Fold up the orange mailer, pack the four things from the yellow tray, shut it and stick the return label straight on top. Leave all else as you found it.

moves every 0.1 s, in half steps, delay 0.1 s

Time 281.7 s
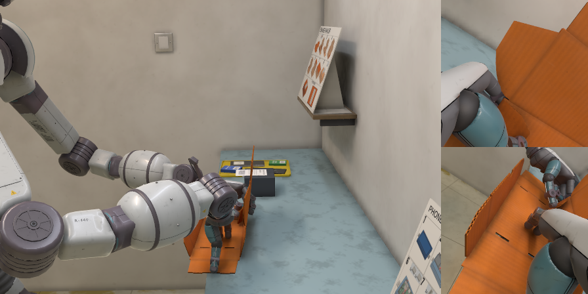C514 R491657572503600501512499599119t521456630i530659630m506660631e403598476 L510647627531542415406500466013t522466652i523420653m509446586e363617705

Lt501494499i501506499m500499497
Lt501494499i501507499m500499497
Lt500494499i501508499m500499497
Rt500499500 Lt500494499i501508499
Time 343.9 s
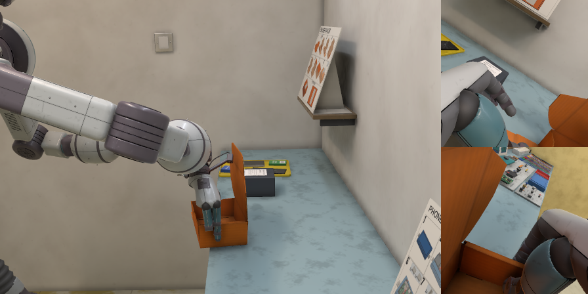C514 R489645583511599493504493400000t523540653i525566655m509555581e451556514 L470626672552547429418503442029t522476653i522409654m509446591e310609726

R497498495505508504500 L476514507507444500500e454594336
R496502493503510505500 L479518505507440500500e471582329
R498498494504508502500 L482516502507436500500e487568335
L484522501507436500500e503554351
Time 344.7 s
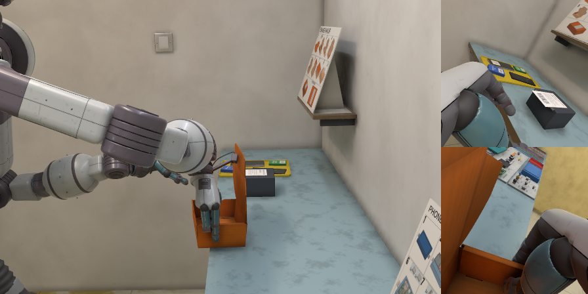C514 R487645582507600497496497400000t523540653i525566655m509555581e450557512 L462632678587550495487512402030t521477653i522407654m509446593e301635671

hold
hold
hold
L501500497
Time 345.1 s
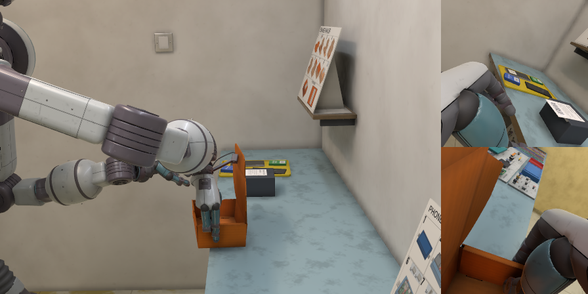C514 R488645582507600497496497400000t523540653i525566655m509555581e450557512 L462633679587549508501514401030t521477653i522407654m509446593e305637667

hold
L501500497
L501500497
hold
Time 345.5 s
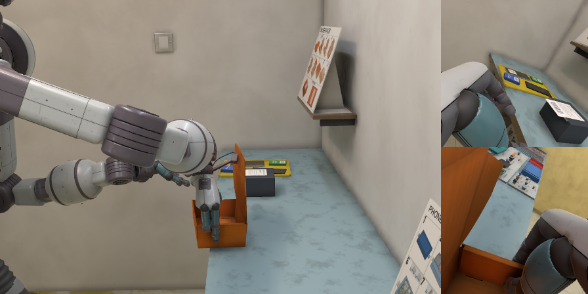C514 R488645582507600497496497400000t523540653i525566655m509555581e450557512 L462633679587549508501514401030t521477653i522407654m509446593e305637667

hold
L489542488500494493500e488498501
L480582477499486488500e482498498
L480600475499486488500e484502484
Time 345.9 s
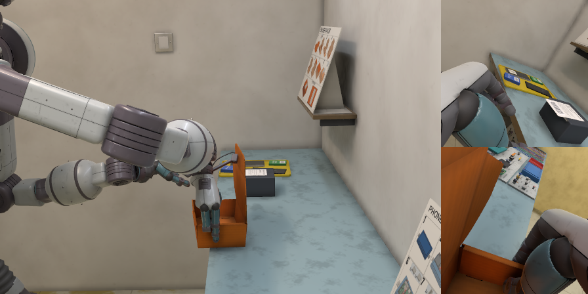C514 R488645582507600497496497400000t523540653i525566655m509555581e450556512 L461635678587548509503514401030t521477653i522407654m509446593e305637667

L495584482500490490500e503502491
L513562491e522502504
L530534499e539502522
L537512504e542502520
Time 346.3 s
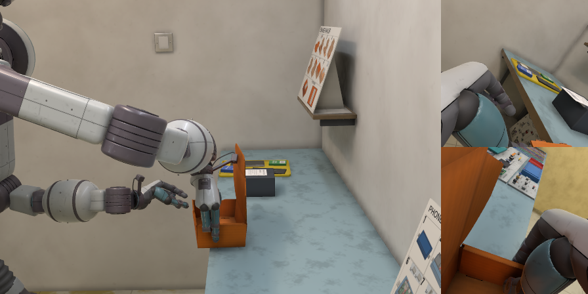C514 R487645582507600497496497400000t523540653i525566655m509555581e450557512 L460653674590542516511514402030t521477653i522407654m509446593e305637666

L536504502e539504507
L536498502e538504499
L532500500e533504495
L516500499500500500500e515502497
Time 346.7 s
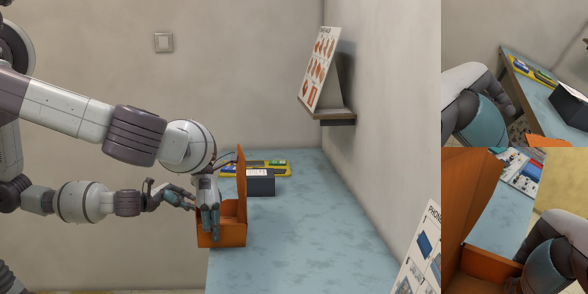C514 R487645582507600497496497400000t523540653i525566655m509555581e450557512 L467655675589542516511514402030t521477653i522407654m509446593e313638668

L496502498e499500498
Le493500500
hold
hold
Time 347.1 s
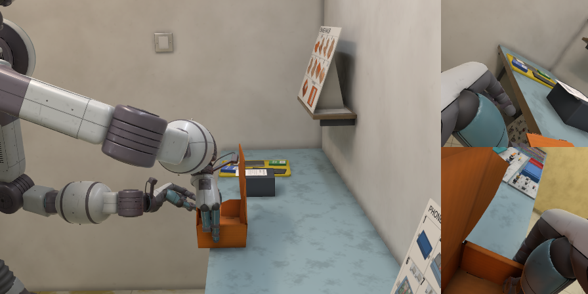C514 R488645582507600497496497400000t523540653i525566655m509555581e450557512 L469654675589542516511514402030t521477653i522407654m509446593e314638668

L500502500
hold
hold
L498500501
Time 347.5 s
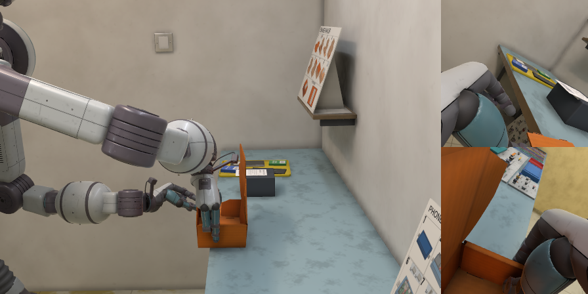C514 R488645582507600497496497400000t523540653i525566655m509555581e450557512 L469655675589542516511514402030t521477653i522407654m509446593e314638668

L499500503
L499500503
hold
hold
R500496500t501504499i501497499
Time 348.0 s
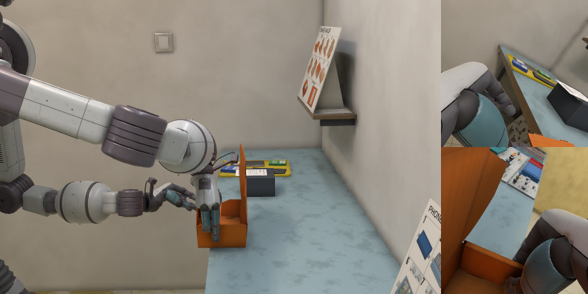C514 R487645582507600497496497400000t523540653i525566655m509555581e450557512 L468655675589542516511514402030t521477653i522407654m509446593e314638668

R500490500t500501500i500499500
R500484500t500499500i500501500
R500478500e503482493
R499464498504500499500t500499500i500501500e503476483
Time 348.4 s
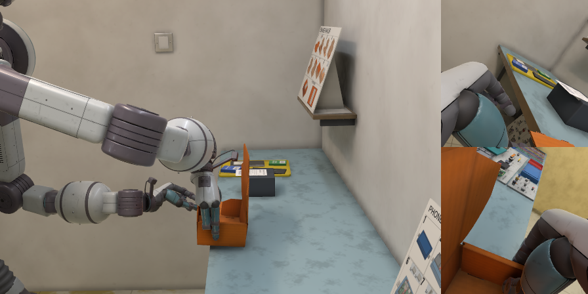C514 R487643582507600497496497400002t523539653i525567655m509555581e450556511 L468655675589542516511514402030t521477653i522407654m509446593e314638668

R499450496507500500500t500499500i500501500e501472473
R496446493510500500500t500497500i499503500e499472467
R498446494510500500500t500494500i499508500m500500503e501460470
R498466497t499491500i498515500m500500507e502470484
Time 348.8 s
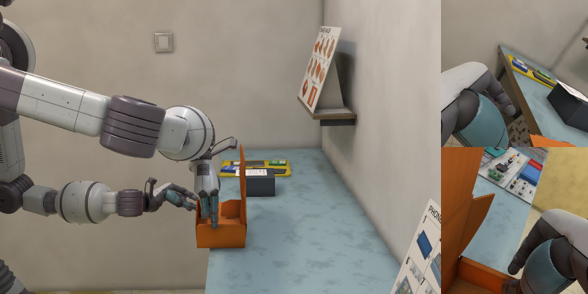C514 R487633582508600502497502400005t523536653i524569655m509555582e451551507 L468655675589542516511514402030t521477653i522407654m509446593e314638668

Rm500500508
Rt499497500m499500506
Rt500501500m499499504
R501498502501496502500t500506500i501496500m500500503
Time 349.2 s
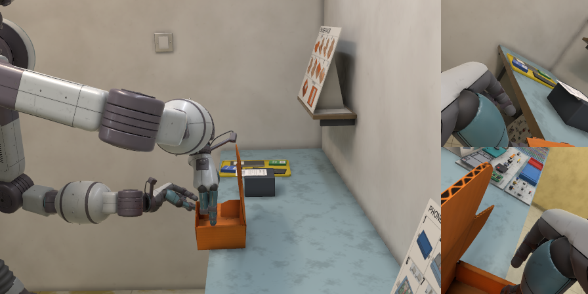C514 R487630581507600504497504400019t522529653i523583655m509554590e451547505 L468655675589542516511514402030t521477653i522407654m509446593e314638668

R503496505509476499500t500507500i501493500m500500502
R507496510515456494500t500506500i501493500
R507494510519444492500t499505500i500493500e486474444
R505494511520442494500t499504500i500493500e483472439
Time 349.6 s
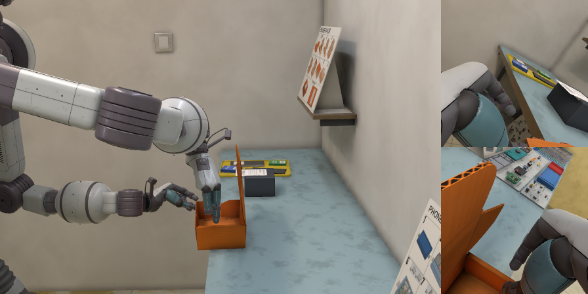C514 R488630583507599512517511402008t522536653i524576655m508554593e450545501 L468655675589542516511514402030t521477653i522407654m509446593e314638668

R508494512522442493500t500504500i501493500e477476434
R509494513522442493500t500505500i501493500e471482433
R509496513522440493500t500505500i501494500e468486432
R509494513522440493500t500505500e466488431
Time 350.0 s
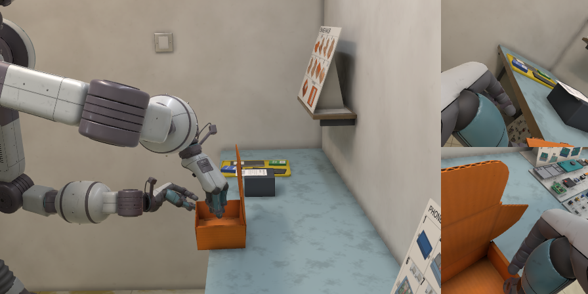C514 R489629587503596528555521419000t521542653i525568656m508554593e446541489 L468655675589542516511514402030t521477653i522407654m509446593e314638668

R509496513522440493500t500505500e464492433
R510494515522442493500t500505500e463494438
R510498515523442494500t500505500e463496443
R510498515524442493500t500503499i500498499e466496450
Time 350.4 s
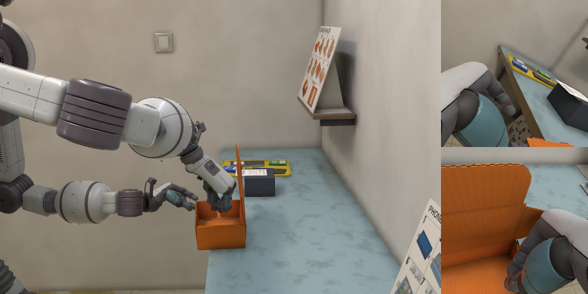C514 R491628590493591540583527452000t521547654i525565655m508554593e439539477 L468654675589542516511514402030t521477653i522407654m509446593e314638668

R511502517524440493500t501510497i502489497m500500498e472496459
R512504521523440491500t502518493i503481493m500499496e482496474
R510514529522442493500t503524490i505475489
R508530540521448495500m500500496
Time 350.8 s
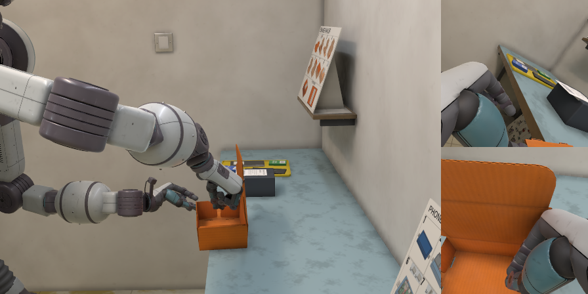C514 R492628595478585548596527495000t521549653i525563655m508554590e434537470 L468655675589542516511514402030t521477653i522407654m509446593e314638668

R506552552515466497500m500500496
R503564554508486497500i504477490m500500496
R499550537m500500496e515532533
R498520516502500499500m500500496
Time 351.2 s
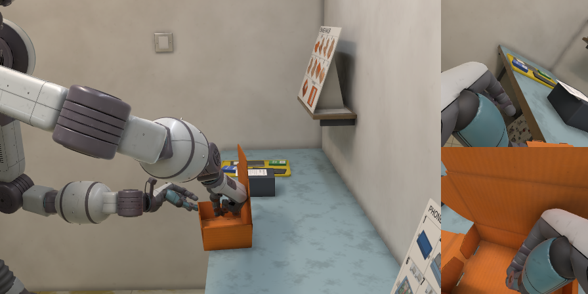C514 R493638605470582549595525517000t521550653i526563655m508554585e438542476 L468655675589542516511514402030t521477653i522407654m509446593e314638668

Rt503523491m500500496
Rm500501497
Rm500501498
Rt503522492i503479491m500502498
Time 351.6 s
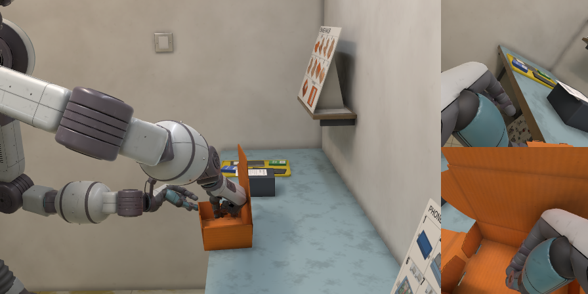C514 R493639606470582549595525517000t521550653i527563655m508554580e439543478 L468654675589542516511514402030t521477653i522407654m509446593e314638668

hold
Rt503521492i503480491m500501500
Rt503518493i503483493
Rt503523491i503478490m500500501
R502504499t503524490i503476489
R502518496499498498500m501500500
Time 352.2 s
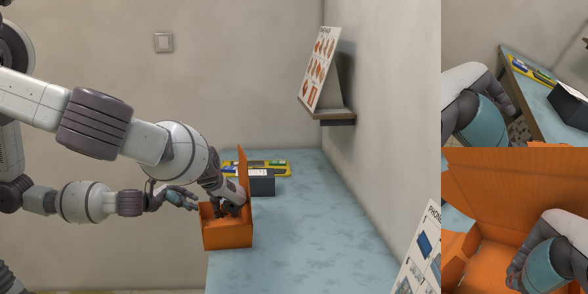C514 R493639606470582549595525517000t521550653i526563655m508556580e439543478 L468655675589542516511514402030t521477653i522407654m509446593e314638668

R503534493499496498500m500500499
R504542492498494497500m500500499
R507540493498494497500
R505540494498496497500 L500500500
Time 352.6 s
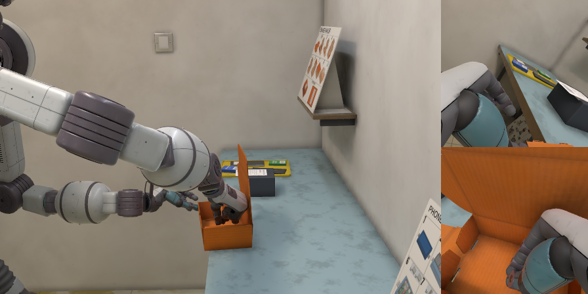C514 R493645605470583548595524519000t520550653i526563655m509556579e439546479 L468655675589542516511514402030t521477653i522407654m509446593e314638668

R504538495498496497500e502512511
R501524497
hold
hold
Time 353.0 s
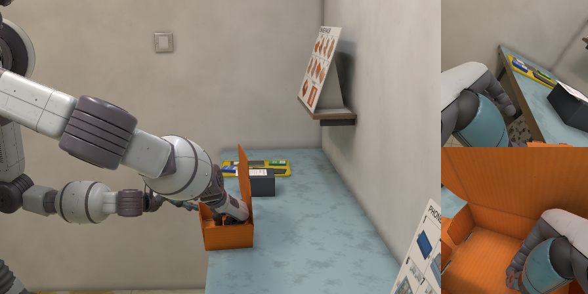C514 R494651604470584546595522522000t520550653i526562654m509556579e439548481 L468654675589542516511514402030t521477653i522407654m509446593e314638668

hold
R501508497
R501512497
R499514498
R499516498i503478490
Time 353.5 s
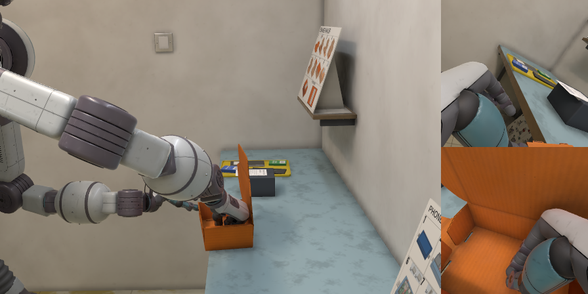C514 R494651604471584546595521522000t520550653i526562654m509556579e439548481 L468655675589542516511514402030t521477653i522407654m509446593e314638668

R499518498
hold
hold
R499518498 L506514498
L512524497
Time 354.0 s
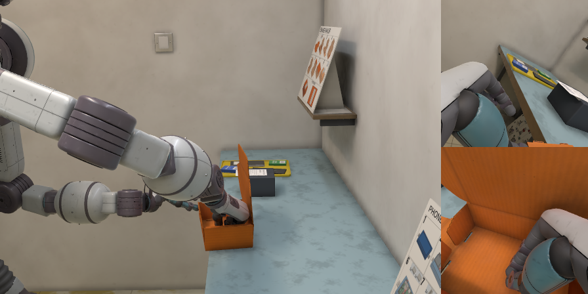C514 R494651604471584546595521522000t521549653i527562654m509556579e439548481 L468655675589542516511514402030t521477653i522407654m509446593e314638668

L525514498
L534490504499500503500
L529466504493500507500e528502503
L518450502485500510500e524502503
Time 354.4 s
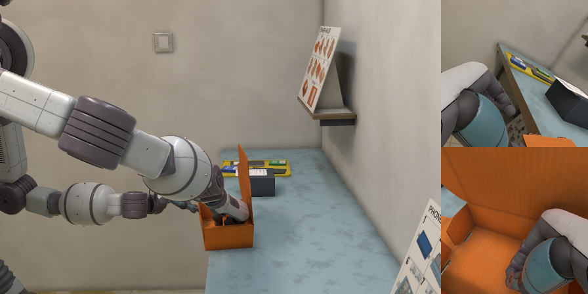C514 R494651604471584546595521522000t521549653i527562654m509556579e439548481 L473656675589543516511514402030t521477653i522407654m509446593e317638667

L521444498477500513500t501500500e535500512
L531446496472500516500e555496523
L537452490469500519500e567496517
R496520498 L536454485469502521500t503500501e573494515
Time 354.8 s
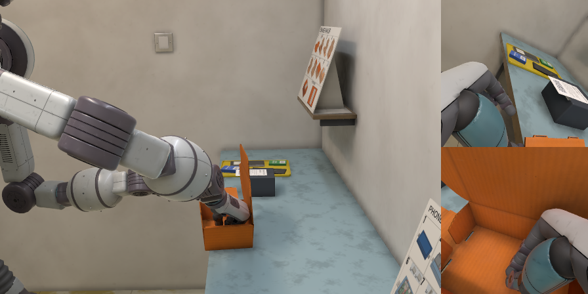C514 R495651604471584546595521522000t521550653i527562654m509556579e439548481 L477645674584553508511498401030t520477653i522407654m509446593e324638669

L530456477468504524500e577490520
L529454475470504523500e579488514
L526460470470506523500t503500500e580488511
L522464465471506525500e579484514
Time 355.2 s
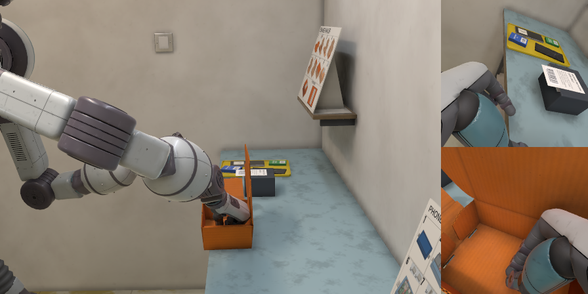C514 R495651604471584546595521522000t521550653i527562655m509556579e439549481 L482637669576565493510478403030t522477654i522407654m509446593e339636673

R496522498 L519470460470508523500e572484507
L517472454469510521500t501501500e567482506
R494520499 L514480449467510520500e561484507
L513480445469510519500t500502500e557486498
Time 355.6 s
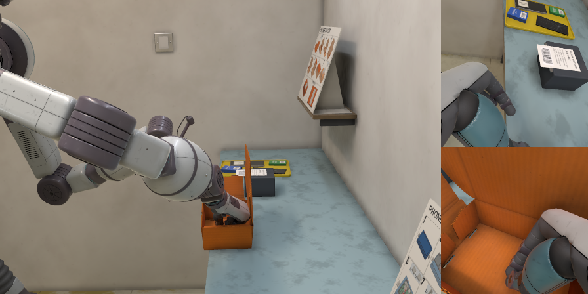C514 R495651604471584546595521522000t521550653i527562654m509556579e439548481 L484631659565572475509460409029t523476653i522407654m509446593e352633674

L515488437468512517500e550486500
L515494429468512514500t499502500e546482515
L513506433473510511500e538482520
L512516439481508511500e528490503
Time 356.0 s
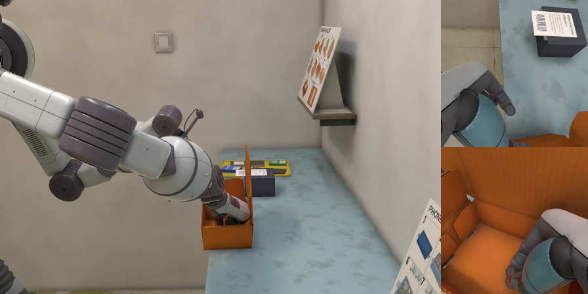C514 R495651604471584546595521522000t521550653i527562654m509556579e439548481 L486629645555570455508442419030t523477653i522407654m509446593e363630675

L511522444498508511500t499502500e532486505
L512524451512508511500t498502500e543478517
L510522464525506512500e546474517
L506520477532504512500t498502500e547478505
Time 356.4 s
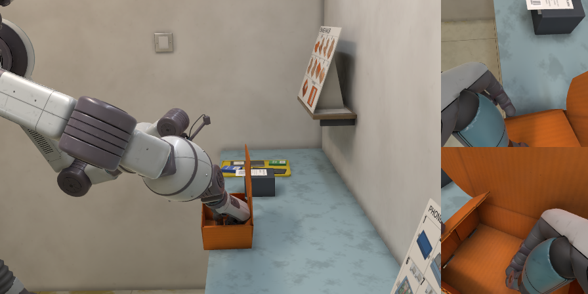C514 R495651604471584546595521522000t521550653i527562654m509556579e439548481 L488633634547575453509443418030t522477653i522407654m509446593e370627677

L506516484536504510500e545478496
L505516487533502509500e540482495
L504510492522502507500
Lt500497500i500502500
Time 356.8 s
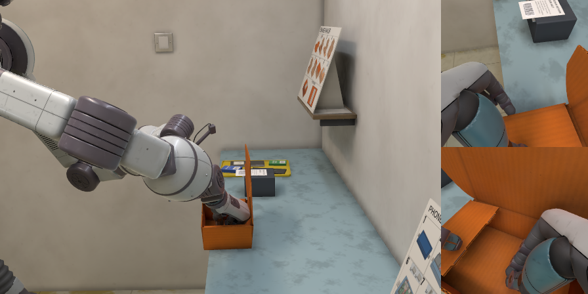C514 R495651604471584546595521522000t521550653i527562654m509556579e439548481 L488636632542586471510464407032t521478653i521406654m509446593e378623677

L502506499t500494500i500506500m500500496
Lt500493499
Li501506499m500500496
Lt500498500i501504500m500500496
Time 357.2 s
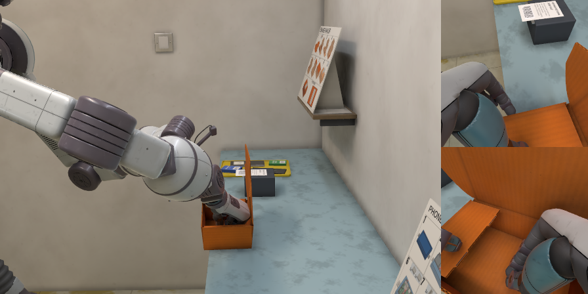C514 R495651604471584546595521522000t521550653i527562654m509556579e439548481 L488636632541587473510466406027t522474653i522408655m509446589e380622677

Lt499501500i500502500m500500496
Li500501500m500500498
Lt500502500m500500501
Li500501500m500500502
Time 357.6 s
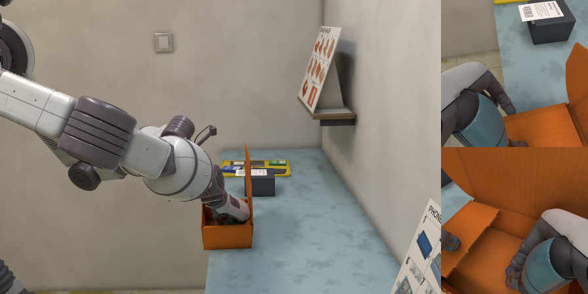C514 R495651604471584546595521522000t521550653i527562654m509556579e439548481 L488636632541587473510466406027t522474653i522407655m509446585e380622677

R498504497497504502500t503519493i502484493m500499502 Lt500502501i500501500m500500503
R498480494498510504500t502502498i499503500m500499507 Lm500500503
R499446481499512503500t501486500i498516501m500498510 Li500501500
R498418465498510501500t501485501i495519500m500500508e481454455 Lt500499500i500502500m500500502
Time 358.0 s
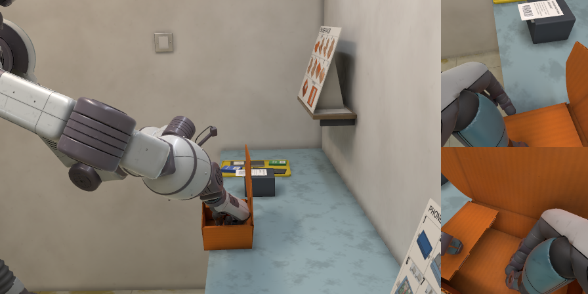C514 R495649603472584547596523517000t521549652i527565655m509555584e439549480 L488637632540587472510466407029t522476654i522407655m509446589e380622677

R488412447t500485501i496516500m500500507e475440445 Lt500500499i500501500
R483416439497500499500e467440438 Lt500499500i500502500
R477430426494498495500i499503500e456450431 Lm500500501
R467448416490494490500e445458426 Li500501500
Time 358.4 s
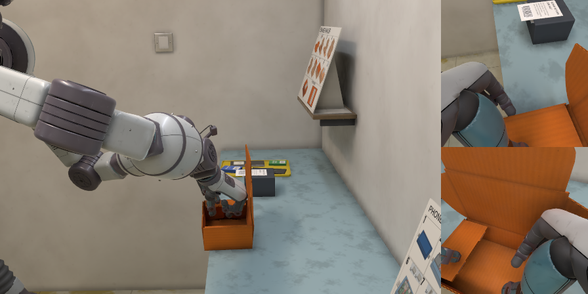C514 R493631592474585546597522514015t522533653i523583655m509554592e433538468 L488636632541587472510466407029t522476653i522408655m509446590e380622677

R460460409485492486500e437466425
R456468407483492482500e432474428
R455472405482492481500e426476430
R455472405482492481500e421474430
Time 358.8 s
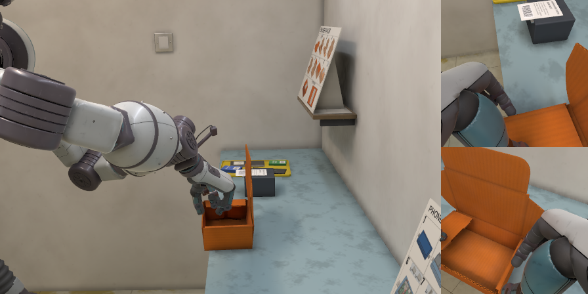C514 R485623573483592536598511516016t522533653i523584655m509554593e420531453 L488636632541587472510466407029t522476654i522408655m509446591e380622677

R456472407482492481500
R454474408482492484500
R456472407482492481500
R455474405482492481500 Lm500500501
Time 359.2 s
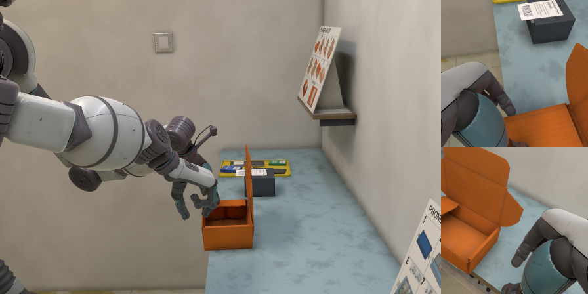C514 R476617553495597523598500521016t522533653i523584655m509554593e403527439 L488636632541587472510466407028t522476654i522408655m509446591e380622677

R455476405482492481500
R456474407482494481500
R456474407482494481500
R454474408483494482500
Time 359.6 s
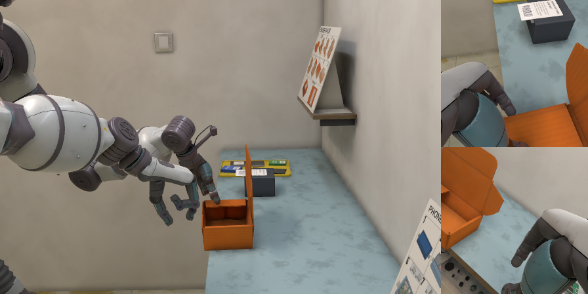C514 R467611533509599511596488526016t522533653i523584655m509554593e380525428 L488637632541587472510466407028t522476654i522408655m509446592e380622677

R467482433487494487500
R484494470
hold
hold
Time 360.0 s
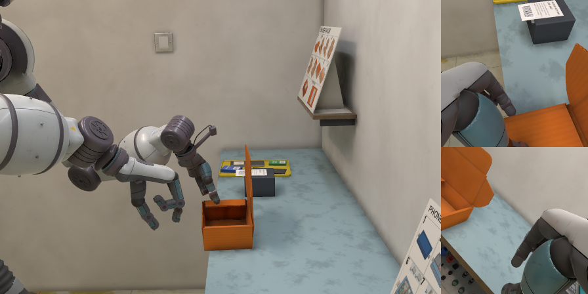C514 R462608521517599504594483530016t522533653i523584655m509554593e361524423 L488636632541587472510466407028t522476654i522408655m509446592e380622677

Lt499501500i500499500
L500500500
Lm500499501
R499500498
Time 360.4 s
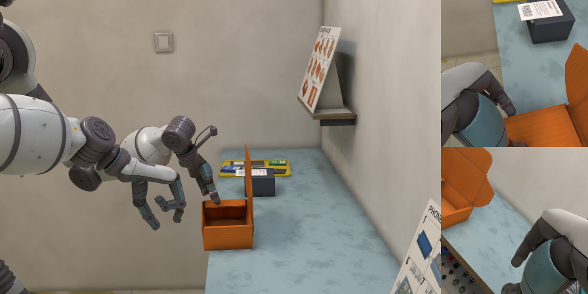C514 R462608521516599504594483530016t522533653i523584655m509554593e361524424 L488637632541587472510466407029t522476654i522407655m509446592e380622677

Lt500501499m500500501
hold
hold
hold
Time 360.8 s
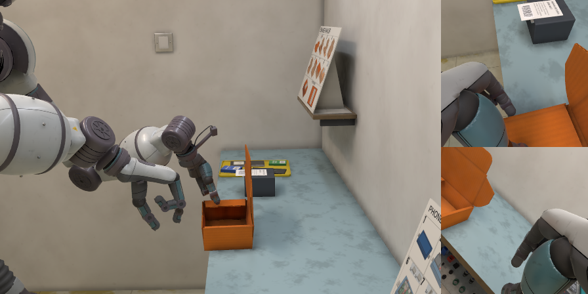C514 R462608521516599504594484530016t522533653i523584655m509554593e361524423 L488637632540587472510466407030t522477653i522407655m509446593e380622677

L505508497510504500500
L510514493520508501500t499500500
L512518492527510501500
L510520493527508501500
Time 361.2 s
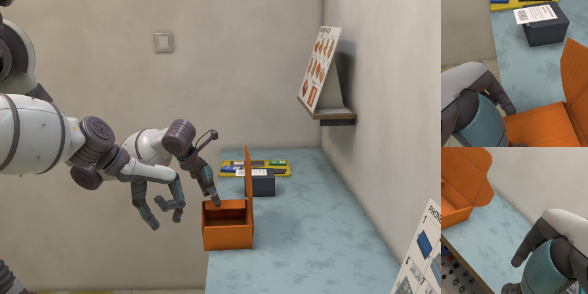C514 R462608521516599504594484530016t522533653i523584655m509554593e361524424 L489638631539589479506474404030t521477653i522407655m509446593e382621677

L506520498527506504500t500500501
L503518501525502505500e495512457
L501512502517500503500e484522451
Le486516468
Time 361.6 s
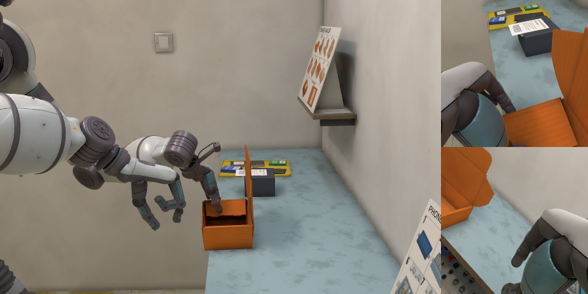C514 R462608521516599504594484530016t522533653i523584655m509554593e361524424 L490642632536593493503492400031t521478654i522407655m509446593e385620674

hold
hold
hold
Lt500499500
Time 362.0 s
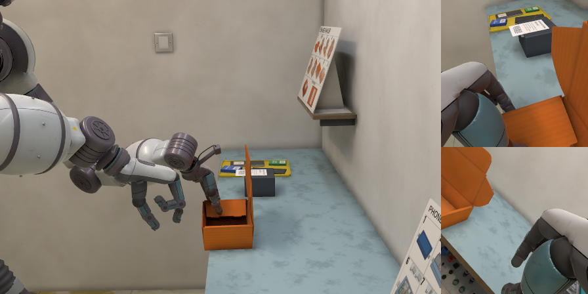C514 R462608521516599504594484530016t522533653i523584655m509554593e361524424 L490642632537593495503493400031t521478654i522407655m509446593e383622670

L500502500i500502500
L500504500506500501500i501506500e498502494
L499506503508500502500e495506486
L501508504509502503500i501506500e493510478
L502508506511500502500t500492499i500506499m500500499e491512472
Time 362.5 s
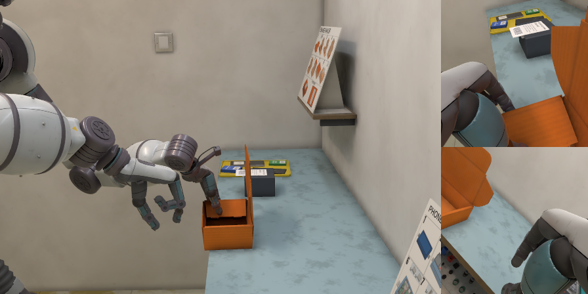C514 R462608521516599504594484530016t522533653i523584655m509554593e361524424 L490642632536593497503496400029t522478654i523411655m509446593e383623669

L501504504511500502500m500500497e493510471
L499504503512500504500t499490499i500505499m500500497e493508471
L501504504512500504500i501505499m500500497e494508473
L499504503511500502500t500494499i501506499e495506475
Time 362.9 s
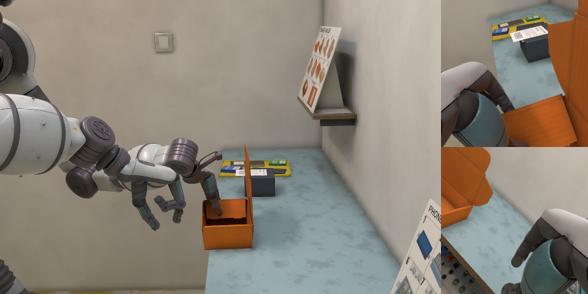C514 R462608521516599504594484530016t522533653i523584655m509554593e361524424 L490643633534594504503503400023t522474653i523415655m509446590e381625664

L501504504511500502500t500493499i501507499m500500498e495506479
L502502503511500502500t500493499i501507499m500500498e495504479
L502504503511500502500t500492499i501508499m500500498e498504479
L499502503511500502500t500491498i501508498m500500498e498504482
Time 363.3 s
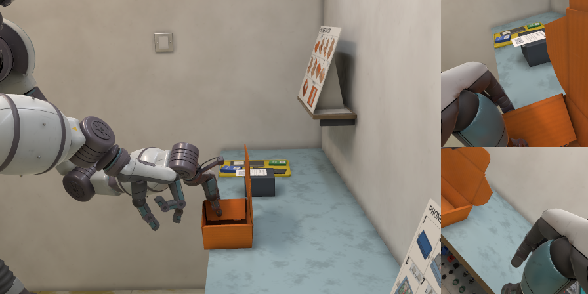C514 R462608521516599504594484530016t522533653i523584655m509554593e361524424 L490644634532594511502511401018t522471653i523419654m509446588e380626659

L499502503t500490498i501509498m500500498
Lt500490498i501509498m500500498
Lt500490498i501509498m500500498
Lt501493499m500500497
